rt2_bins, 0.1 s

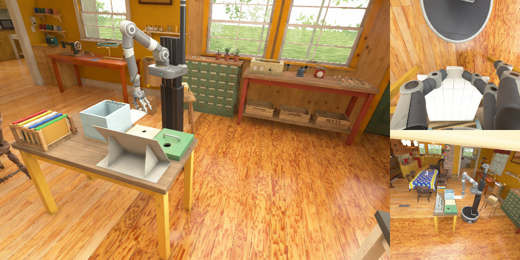R 337 -36 50, -2 9 -100, -7 99 10, 33, tips 0 -30 175, 30 96 176, 0 26 177, -30 95 177. Base. Camera 1599 1306 844, -75 -44 -49, -53 85 4

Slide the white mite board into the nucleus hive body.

0 130 129 128 128 127 128 224 128 128 128 128 128 128 128 128 128 128 128 128 128 128 128
